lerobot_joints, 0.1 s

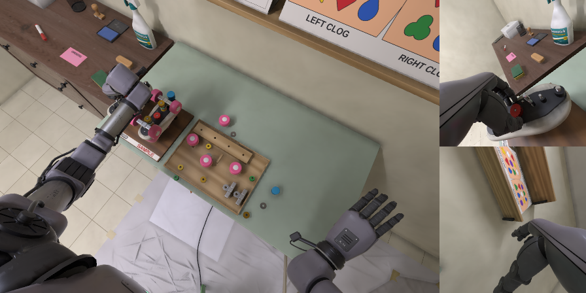R joints -26 0 136 123 21 -151, 444 -255 299, 75 -49 -44, 58 16 80, 96, tips 15 -12 123, 26 105 124, 5 106 125, -16 106 122, -40 102 103. L joints 6 34 82 -2 -86 85, 424 611 139, 1 -1 -100, -3 -100 1, 32, tips 15 -24 124, 23 -71 125, 5 -71 125, -11 -40 66, -27 -38 60. Torso joints 602. Base. Head 33 69. Camera 207 30 869, 30 20 -93, 54 -84 0
{"right_j1.pos": -26.4, "right_j2.pos": 0.3, "right_j3.pos": 136.0, "right_j4.pos": 123.3, "right_j5.pos": 20.9, "right_j6.pos": -151.0, "right_grip.pos": 100, "right_thumb_x.pos": 15.0, "right_thumb_y.pos": -12.0, "right_thumb_z.pos": 123.1, "right_index_x.pos": 25.9, "right_index_y.pos": 105.4, "right_index_z.pos": 124.4, "right_middle_x.pos": 5.0, "right_middle_y.pos": 106.2, "right_middle_z.pos": 125.3, "right_ring_x.pos": -16.1, "right_ring_y.pos": 106.2, "right_ring_z.pos": 121.7, "right_little_x.pos": -39.7, "right_little_y.pos": 102.0, "right_little_z.pos": 103.2, "left_j1.pos": 6.3, "left_j2.pos": 34.3, "left_j3.pos": 81.9, "left_j4.pos": -2.2, "left_j5.pos": -85.6, "left_j6.pos": 85.5, "left_grip.pos": 33, "left_thumb_x.pos": 14.6, "left_thumb_y.pos": -23.6, "left_thumb_z.pos": 124.0, "left_index_x.pos": 22.6, "left_index_y.pos": -70.5, "left_index_z.pos": 125.4, "left_middle_x.pos": 5.0, "left_middle_y.pos": -70.7, "left_middle_z.pos": 125.4, "left_ring_x.pos": -11.3, "left_ring_y.pos": -39.9, "left_ring_z.pos": 65.8, "left_little_x.pos": -27.0, "left_little_y.pos": -37.6, "left_little_z.pos": 59.6, "t1.pos": 601.6, "forward.pos": 0.0, "left.pos": 0.0, "turn_left.pos": 0.0, "pan.pos": 32.9, "tilt.pos": 68.8}

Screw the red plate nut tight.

{"right_j1.pos": -26.4, "right_j2.pos": 0.3, "right_j3.pos": 136.0, "right_j4.pos": 123.4, "right_j5.pos": 20.8, "right_j6.pos": -151.0, "right_grip.pos": 100, "right_thumb_x.pos": 15.0, "right_thumb_y.pos": -11.9, "right_thumb_z.pos": 123.1, "right_index_x.pos": 25.9, "right_index_y.pos": 105.4, "right_index_z.pos": 124.4, "right_middle_x.pos": 5.0, "right_middle_y.pos": 106.2, "right_middle_z.pos": 125.3, "right_ring_x.pos": -16.1, "right_ring_y.pos": 106.2, "right_ring_z.pos": 121.8, "right_little_x.pos": -39.7, "right_little_y.pos": 102.0, "right_little_z.pos": 103.2, "left_j1.pos": 6.5, "left_j2.pos": 34.0, "left_j3.pos": 81.6, "left_j4.pos": -2.9, "left_j5.pos": -85.7, "left_j6.pos": 85.5, "left_grip.pos": 33, "left_thumb_x.pos": 14.5, "left_thumb_y.pos": -23.5, "left_thumb_z.pos": 124.0, "left_index_x.pos": 22.7, "left_index_y.pos": -71.1, "left_index_z.pos": 125.7, "left_middle_x.pos": 5.0, "left_middle_y.pos": -70.7, "left_middle_z.pos": 125.4, "left_ring_x.pos": -11.4, "left_ring_y.pos": -39.9, "left_ring_z.pos": 65.7, "left_little_x.pos": -27.3, "left_little_y.pos": -37.7, "left_little_z.pos": 58.9, "t1.pos": 601.6, "forward.pos": 0.0, "left.pos": 0.0, "turn_left.pos": 0.0, "pan.pos": 32.8, "tilt.pos": 68.8}
